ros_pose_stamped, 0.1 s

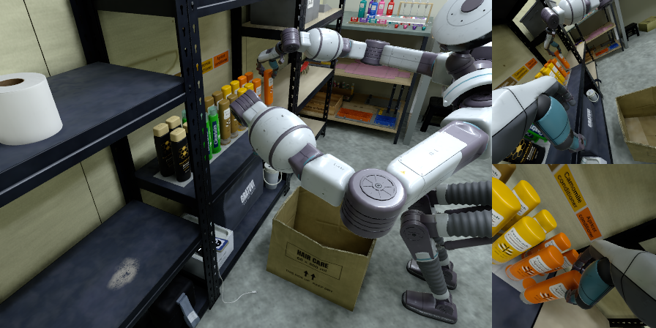R 998 -290 815, 9 -45 -89, 99 -1 11, 33, tips 22 30 153, 30 84 155, 6 84 154. L 778 295 758, 5 -14 -99, -35 92 -15, 74, tips 21 -11 153, 30 -105 155, 6 -105 155. Base. Camera 350 1212 1339, 38 -74 -55, -89 -46 0
right_pose: {position: {x: 0.9977, y: -0.2899, z: 0.8154}, orientation: {x: 0.699, y: 0.676, z: -0.125, w: 0.199}}
right_gripper: {position: 0.0333}
right_thumb: {thumb_x: 0.0221, thumb_y: 0.0302, thumb_z: 0.1532}
right_index: {index_x: 0.0304, index_y: 0.0839, index_z: 0.1545}
right_middle: {middle_x: 0.0059, middle_y: 0.0840, middle_z: 0.1541}
left_pose: {position: {x: 0.7778, y: 0.2946, z: 0.7579}, orientation: {x: -0.180, y: 0.981, z: -0.075, w: 0.013}}
left_gripper: {position: 0.0739}
left_thumb: {thumb_x: 0.0211, thumb_y: -0.0107, thumb_z: 0.1533}
left_index: {index_x: 0.0298, index_y: -0.1051, index_z: 0.1546}
left_middle: {middle_x: 0.0058, middle_y: -0.1049, middle_z: 0.1549}
base: {forward: 0.0000, left: 0.0000, turn_left: 0.000}

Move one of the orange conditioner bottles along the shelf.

right_pose: {position: {x: 1.0231, y: -0.2973, z: 0.8014}, orientation: {x: 0.705, y: 0.670, z: -0.108, w: 0.205}}
right_gripper: {position: 0.0185}
right_thumb: {thumb_x: 0.0240, thumb_y: 0.0551, thumb_z: 0.1462}
right_index: {index_x: 0.0299, index_y: 0.0679, index_z: 0.1504}
right_middle: {middle_x: 0.0061, middle_y: 0.0770, middle_z: 0.1521}
left_pose: {position: {x: 0.7778, y: 0.2950, z: 0.7582}, orientation: {x: -0.180, y: 0.981, z: -0.075, w: 0.013}}
left_gripper: {position: 0.0740}
left_thumb: {thumb_x: 0.0212, thumb_y: -0.0101, thumb_z: 0.1533}
left_index: {index_x: 0.0302, index_y: -0.1047, index_z: 0.1546}
left_middle: {middle_x: 0.0058, middle_y: -0.1054, middle_z: 0.1549}
